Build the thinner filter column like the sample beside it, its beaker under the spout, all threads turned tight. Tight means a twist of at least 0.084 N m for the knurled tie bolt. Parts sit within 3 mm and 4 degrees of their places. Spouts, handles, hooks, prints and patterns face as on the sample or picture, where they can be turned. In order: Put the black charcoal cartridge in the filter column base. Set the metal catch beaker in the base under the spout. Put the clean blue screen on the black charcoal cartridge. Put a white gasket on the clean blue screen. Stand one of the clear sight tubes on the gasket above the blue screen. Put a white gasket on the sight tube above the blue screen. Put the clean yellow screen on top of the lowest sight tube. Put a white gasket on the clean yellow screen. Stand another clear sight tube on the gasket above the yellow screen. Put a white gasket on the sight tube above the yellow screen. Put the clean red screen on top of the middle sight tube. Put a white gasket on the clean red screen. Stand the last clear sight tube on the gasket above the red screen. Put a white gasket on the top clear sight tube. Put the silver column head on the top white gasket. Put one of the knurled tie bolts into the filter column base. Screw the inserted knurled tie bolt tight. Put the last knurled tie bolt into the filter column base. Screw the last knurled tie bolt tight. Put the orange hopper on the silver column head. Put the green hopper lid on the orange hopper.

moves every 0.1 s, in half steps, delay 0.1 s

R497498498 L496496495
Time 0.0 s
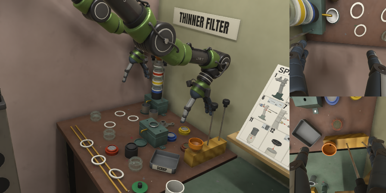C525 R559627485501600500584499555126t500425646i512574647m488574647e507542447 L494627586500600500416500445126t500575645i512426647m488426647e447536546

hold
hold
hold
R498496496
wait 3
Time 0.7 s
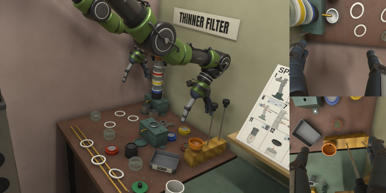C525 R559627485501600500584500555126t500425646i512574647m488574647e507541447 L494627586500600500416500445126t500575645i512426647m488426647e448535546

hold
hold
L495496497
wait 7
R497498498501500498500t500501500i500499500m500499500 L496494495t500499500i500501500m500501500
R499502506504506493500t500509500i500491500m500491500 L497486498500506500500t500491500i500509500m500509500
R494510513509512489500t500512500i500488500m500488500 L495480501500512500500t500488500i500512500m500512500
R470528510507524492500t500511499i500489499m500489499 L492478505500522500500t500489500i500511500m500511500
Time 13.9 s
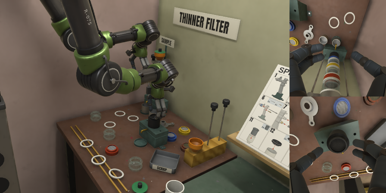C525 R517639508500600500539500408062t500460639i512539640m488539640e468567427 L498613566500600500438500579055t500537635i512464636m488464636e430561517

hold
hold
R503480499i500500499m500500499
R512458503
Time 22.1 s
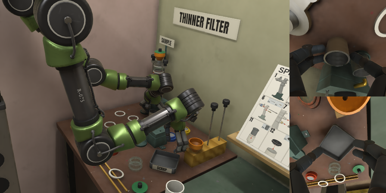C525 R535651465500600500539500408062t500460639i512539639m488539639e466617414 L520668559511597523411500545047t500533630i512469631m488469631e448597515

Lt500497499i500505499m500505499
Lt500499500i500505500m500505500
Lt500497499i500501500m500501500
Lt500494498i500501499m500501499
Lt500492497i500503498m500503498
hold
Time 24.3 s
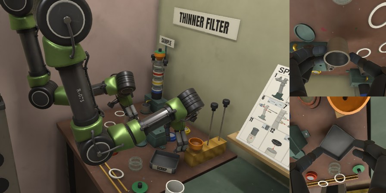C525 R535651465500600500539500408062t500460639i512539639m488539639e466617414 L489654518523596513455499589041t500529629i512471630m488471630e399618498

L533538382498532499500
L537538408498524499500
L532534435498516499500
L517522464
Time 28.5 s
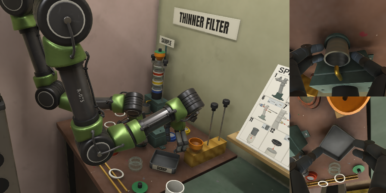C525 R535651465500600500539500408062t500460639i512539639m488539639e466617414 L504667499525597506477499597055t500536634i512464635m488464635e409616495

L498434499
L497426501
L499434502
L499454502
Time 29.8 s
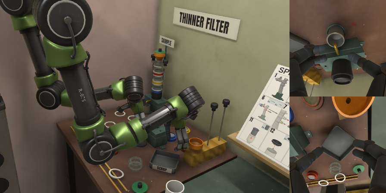C525 R536649468500600500541500409062t500460639i512539639m488539639e467616415 L503652501524597505479500598037t500528630i512473631m488473631e410616495

R511496617500474500500 L446504598500524512500t500496500i500502500m500502500
R515502630500472500500 L440510611499526513500t500497498i500502499m500502499
R516512636501470498500 L437514616499528513500t500497500i500503500m500503500
R511524633501470498500 L437516616499528513500t500495500i500505500m500505500
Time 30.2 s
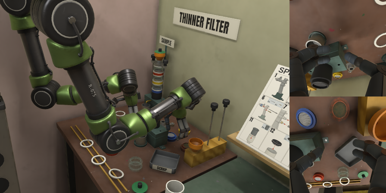C525 R538649487500600500554500416062t500460639i512539639m488539639e476613423 L495652518518598501493500600026t500522629i512479630m488478630e403617499

R503542623503472499500 L437518616501530514500
R496556607502476501500 L436520613502528515500t500500501i500501500m500501500
R494560576502484501500 L438524614503528514500t500498499i500502499m500502499
R494554545501490498500 L438530610503528514500t500498500i500502500m500503500
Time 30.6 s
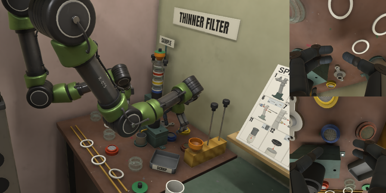C525 R539656507499600500567500425062t500460639i512539639m488539639e485606436 L484656537509600499510500600019t500518630i512482630m488482630e396618500

R496536519 L442536605504526512500t500498499i500501500m500501500
R496518507 L447540596504524512500t500497498i500502499m500502499
L458542573504518509500t500499500i500501500m500501500
L472538551503512507500t500498500i500502500m500502500
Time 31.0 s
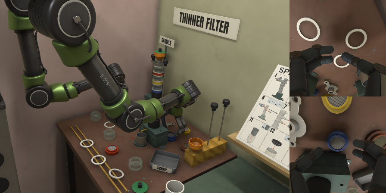C525 R539662511500600500569500427062t500460639i512539639m488539639e487604440 L475662555502600499524500597014t500515628i512484630m488485630e393618500

R499500497 L485526526t500497499i500503499m500503499
L492512509502504501500t500501501i500500501m500500501
Lm500499501
hold
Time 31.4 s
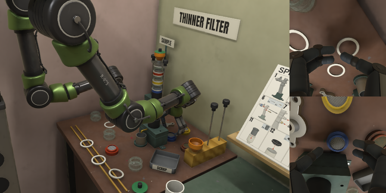C525 R539663511500600500569500427062t500460639i512539639m488539639e487604440 L472666560499600500529500596011t500514628i512486630m488486630e393618500

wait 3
L501498498
hold
L501498498
hold
hold
R500510500
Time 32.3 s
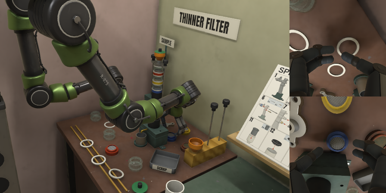C525 R539663511500600500569500427062t500460639i512539639m488539639e487604440 L473666560500600500529500596013t500516629i512485631m488485631e393618500

R499522502
R499536502
R499544502
R500542500
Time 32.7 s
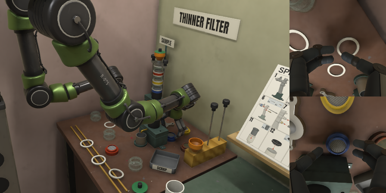C525 R539667511500600500569500427062t500460639i512539639m488539639e487604440 L473666560500600500529500596013t500516629i512485631m488485631e393618500

R498532499
R498518499
hold
hold
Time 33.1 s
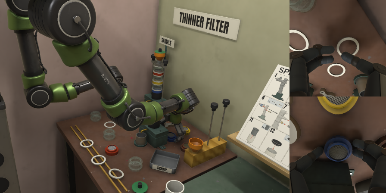C525 R539672512500600500569500428061t500460638i512539639m488539639e488603441 L473666560500600500529500596013t500516629i512485631m488485631e393618500

hold
L500500500
hold
R499504497t500505493i500494493m500494493
R499506497
R499506497t500505493i500495493m500495493
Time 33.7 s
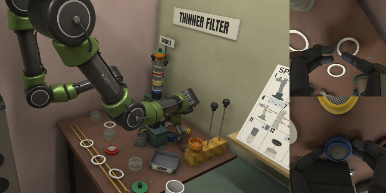C525 R539672512500600500569500428058t500461637i512537637m488537637e488603441 L473666560500600500529500596013t500516629i512485631m488485631e393618500

R498504499t500499501i500496497m500501501
R497494498t500502501i500500501m500499501
R497480498t500505499i500499501m500497500
R498456499500502500500t500509497i500497500m500494498
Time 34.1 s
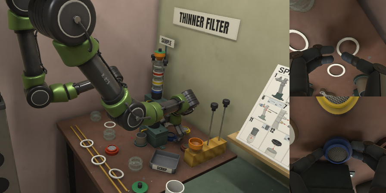C525 R539673512500600500569500427052t500464633i512533632m488534634e488604441 L473666560500600500529500596013t500516629i512485631m488485631e393618500

R499428502t500507498i500495500
R493400503500506500500t500506498i500495499
R485380505500508500500
R471372501500512500500
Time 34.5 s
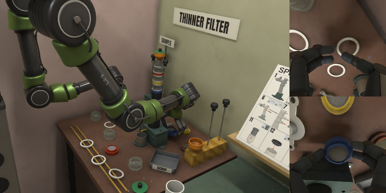C525 R539663512500600500568500426050t500466632i512533633m488534633e487604440 L473666560500600500529500596013t500516629i512485631m488485631e393618500

R453376493499514502500
R429396483499516502500
R407426477500518500500
R404462473500516500500
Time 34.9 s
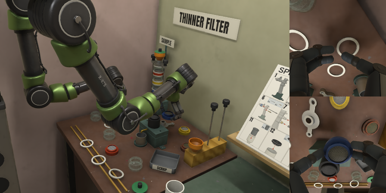C525 R532643512500600500562500421050t500466632i512532633m488534633e483606438 L473666560500600500529500596013t500516629i512485631m488485631e393618500

R420492478499512502500
R448508485
R474510493499504502500
hold
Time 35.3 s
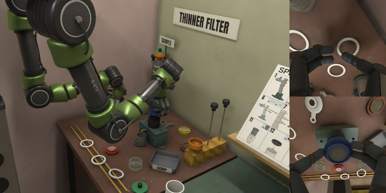C525 R518639508500600500555500417050t500466632i512532633m488534633e473612432 L473666560500600500529500596013t500516629i512485631m488485631e393618500

R497500498
hold
hold
R498506499502500497500 L497510498496500500500
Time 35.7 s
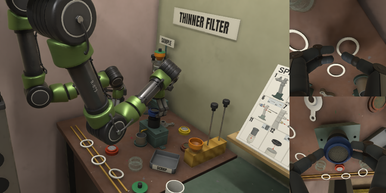C525 R517639508500600500555500416050t500466632i512532633m488534633e473612432 L473666560500600500529500596013t500516629i512485631m488485631e393618500

R500514500504500493500 L497522498492500502500
R500520500505500491500 L498532499489500503500
R501522498 L498536499491500504500
R499520497 L498532499
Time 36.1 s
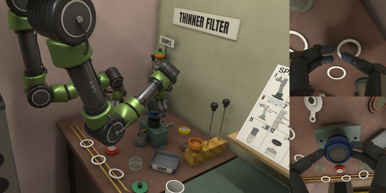C525 R518641508503600501555500416050t500466632i512532633m488534633e472612431 L472669560499600497529504596013t500516629i512485631m488485631e394618501

R498516499 L498524499497500501500
R498512499
L499506497
hold
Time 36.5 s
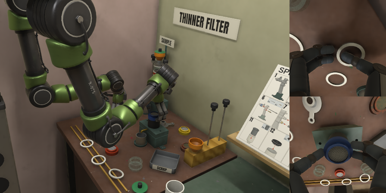C525 R518644508504600502555500416050t500466632i512532633m488534633e471613430 L472674560498600494529507596013t500515629i512485631m488485631e395618502

Lt500501501
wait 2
Rt500503499i500498499m500497499 Lt500496501i500505500m500505500
Rt500501500i500500501m500500501
Rt500499502i500501502m500501502 Lt500496501i500505500m500505500
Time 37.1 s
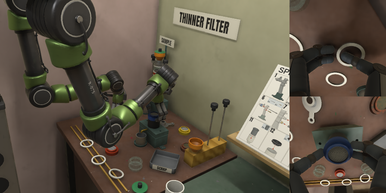C525 R518645508504600502555500416050t500466632i512532632m488534633e471613430 L472674560498600494529506596011t500515629i512486631m488486631e395618502

Rt500497505i500503505m500503505 Lt500496501i500505500m500505500
Rt500496506i500503506m500503506 Lt500496501i500505500m500505500
Rt500497505i500503505m500503505 Lt500496501i500505500m500505500
Rt500498503i500502503 Lt500500501i500501499m500501499
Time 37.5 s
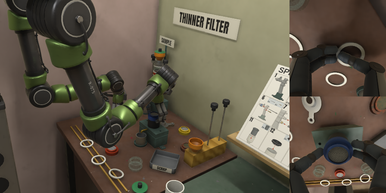C525 R518645508504600502555500416057t500462636i512536637m488537637e471613430 L473674560498600494529506596000t500508629i512492631m488493631e395618502

Ri500502501 Lt500498498i500502498m500502498
hold
Lt500497498i500503498m500503498
R498488499 L498500499t500498499i500503499
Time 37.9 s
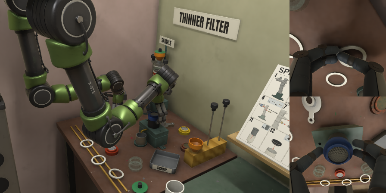C525 R518645508504600502555500416061t500460639i512538640m488539640e470613429 L473674560498600494529507596000t500507628i512493630m488493630e395618502

R498472499
R498458499
R498452499
R498458499 Lt500497499m500504498
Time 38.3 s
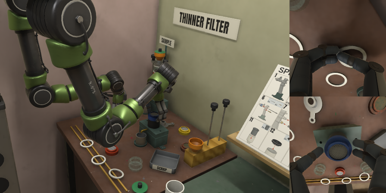C525 R517642508504600502555500416061t500460639i512539640m488539640e471613430 L473674560498600494529507596000t500507628i512494631m488493630e395618502

R499474497 Lt500496498i500504498
hold
hold
hold
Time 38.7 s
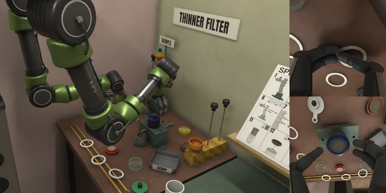C525 R518636508504600502555500416061t500460639i512539640m488539640e472612431 L472674560498600494529507596000t500507628i512493631m488494630e395618502

R493490489t500499501i500501501m500501501 L498490499
R487482476500502500500 L500478496t500495498i500505497m500505498
R474488447500506500500t500499501i500501501 L508456486
R462502419499508502500 L519436472501502498500
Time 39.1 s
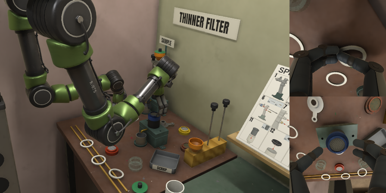C525 R517635507504600502555500416063t500459640i512540640m488540641e472613431 L472673560498600494529507596000t500507628i512494631m488494631e394618502

R456520394499510502500 L538420448503504499500
R455534382498510503500 L553416427503506499500
R456544380498510503500 L565416411503508499500
R458550379498510503500 L569420404503508499500t500494496i500503500
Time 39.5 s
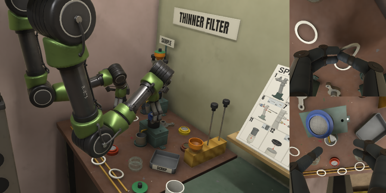C525 R510637492503600502550500414064t500459640i512540641m488540641e462617419 L478661553498600495530505595000t500508629i512495629m488495631e396618502

R461556383498512503500 L573424402503510499500
R462560384498512503500 L573426399501510498500
R464564389498510503500 L574428397501508498500
R465564399499510502500 L575432396501508498500
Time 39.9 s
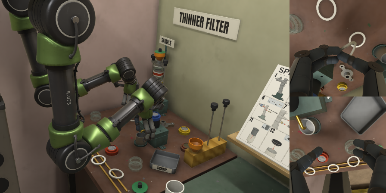C525 R504647472501600501544500410064t500459640i512540641m488540641e447618404 L490649537498600497536503593000t500508630i512496629m488495630e404617502

R473560425 L576438394503508499500
R481550451 L577444392503510499500t500493495i500501501
R490534473497502501500 L577452392503510499500
L572462396501508498500
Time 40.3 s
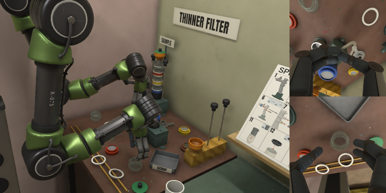C525 R499657458500600501541501409064t500459640i512540641m488540641e434616396 L502638519499600499540501592000t500508630i512496629m488496630e416614500

L559480414501506498500
L541494436501506498500
R497498501 L523500462
hold
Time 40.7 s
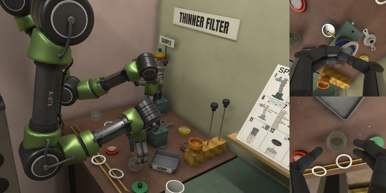C525 R499659456500600500540500408064t500459640i512540641m488540641e433616396 L513634504499600501544500590000t500508630i512495631m488496630e426611495

L500500496t500492494i500502499m500502499
L497500501
hold
hold
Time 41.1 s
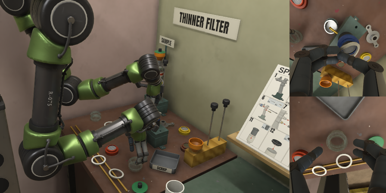C525 R498659456500600500540500408064t500459640i512540641m488540641e433616396 L515634501500600501545500589000t500508629i512495631m488495630e427610494

hold
hold
L495498501
Lt500494496i500505497m500506497
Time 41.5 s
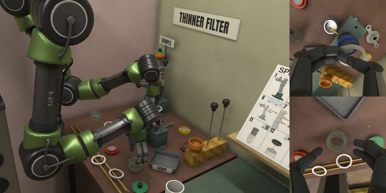C525 R499659456500600500540500408064t500459640i512540641m488540641e433616396 L515634501500600501545500589000t500506628i512493632m488493631e427610495

hold
Lt500496498i500506496m500507496
hold
Lt500500502i500505497
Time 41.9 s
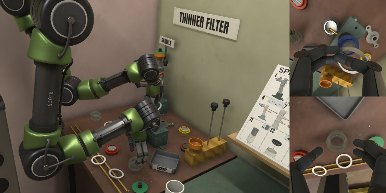C525 R498659456500600500540500408064t500459640i512540641m488540641e433616396 L514634502500600500545500589000t500502625i512495631m488496631e427610495

Lt500499501i500504497m500504497
Li500504497
Li500504498m500504498
hold
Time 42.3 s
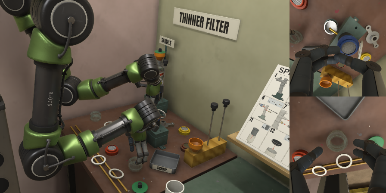C525 R499659456500600500540500408064t500459640i512540641m488540641e433616396 L514634502500600500545500589000t500502626i512496630m488496630e427610495

hold
Lt500501502i500502499m500502499
Lt500502503i500500499m500501499
hold
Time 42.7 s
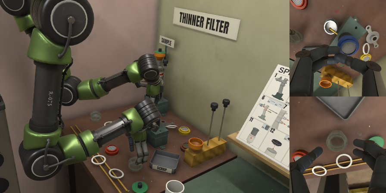C525 R499659456500600500540500408064t500459640i512540641m488540641e433616396 L514634502500600500545500589000t500502626i512496631m488496631e427610495

Lt500502502i500501499m500501499
hold
hold
hold
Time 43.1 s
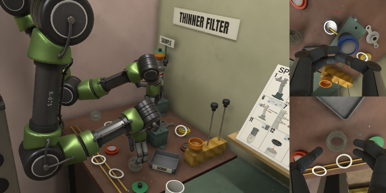C525 R499659456500600500540500408064t500459640i512540641m488540641e433616396 L514634502500600500545500589000t500503627i512495631m488496631e427610495

hold
hold
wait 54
L502494501500494500500
L507490504500486500500t500504502i500499499m500499499
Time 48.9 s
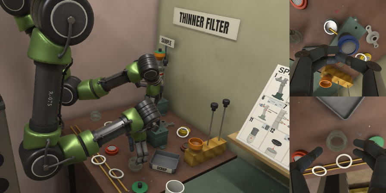C525 R498659456500600500540500408064t500459640i512540641m488540641e433616396 L514634502500600500545500589000t500503628i512495631m488496631e427610495

L513492506501474503500t500508502i500494499m500494499
L518500509501464503500t500512502i500490499m500490499
L523506509500458504500m500491500
L526510511501454503500
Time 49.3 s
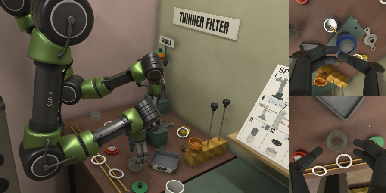C525 R498659456500600500540500408064t500459640i512540641m488540641e433616396 L516633502499600500534500594003t500511629i512491630m488491630e431608494

L528512512501454503500
L531512514502454501500
L536514514501456498500
L540514515499458497500
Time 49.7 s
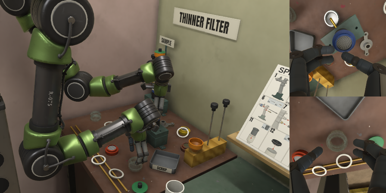C525 R499659456500600500540500408064t500459640i512540641m488540641e433616396 L521635504497600500508500600013t500516630i512485630m488485631e439604494

L546516516499460495500
L548516517498462492500
L548518517496462491500
L546518516495462490500
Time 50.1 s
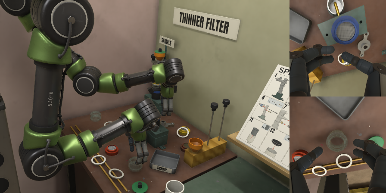C525 R499659456500600500540500408064t500459640i512540641m488540641e433616396 L529638507499600499484501599014t500516630i512485630m488485631e448598495

L543518514492460490500
L541518513490458489500
L538518511489456491500
L535518512489456491500
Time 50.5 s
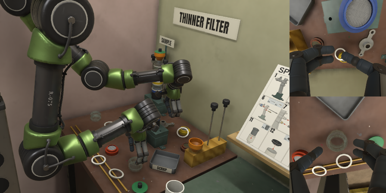C525 R499659456500600500540500408064t500459640i512540641m488540641e433616396 L537641509505600495462506592014t500516630i512485630m488485631e455592497

L529516510488454493500
L525516508485452493500
L521514508484452495500
L516512508486452496500
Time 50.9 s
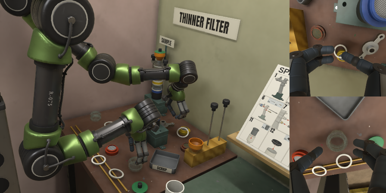C525 R499659456500600500540500408064t500459640i512540641m488540641e433616396 L543645510511599491439514578014t500516630i512485630m488485631e461586500

L513510506486452496500
L509510505487452499500
L506508506486452501500
L503508507486452501500
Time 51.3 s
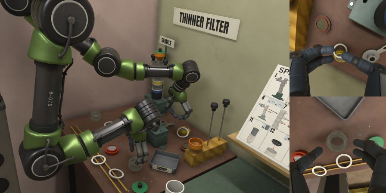C525 R499659456500600500540500408064t500459640i512540641m488540641e433616396 L546647511516598486420521557014t500516630i512485630m488485631e465580504

L503506507486452501500
L501504505487452502500
L501502505487452502500
L499502506486452503500
